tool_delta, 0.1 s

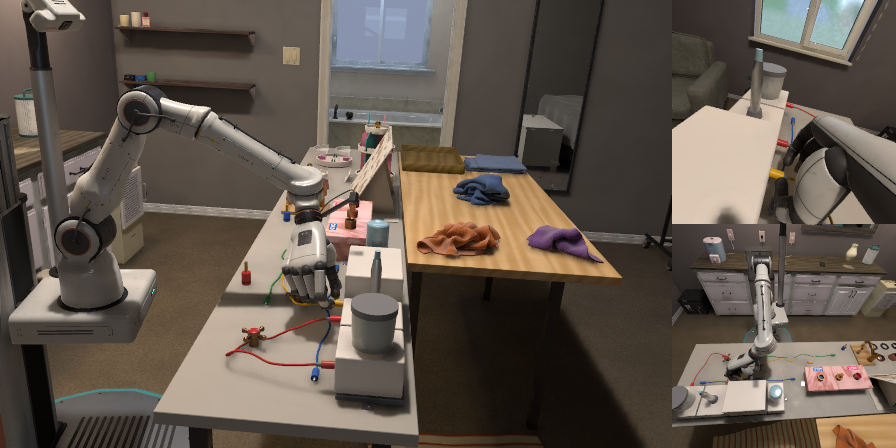R 20 621 1189, 35 93 -8, -24 0 -97, 11, tips 25 44 155, 25 90 156, 9 61 105, -14 57 94, -31 55 84. Base. Camera 672, 1 34 94, 100 -4 0

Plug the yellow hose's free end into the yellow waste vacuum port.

R482482474502499494501t500499500i500501500m500500500r500500501l501500500 B500500500
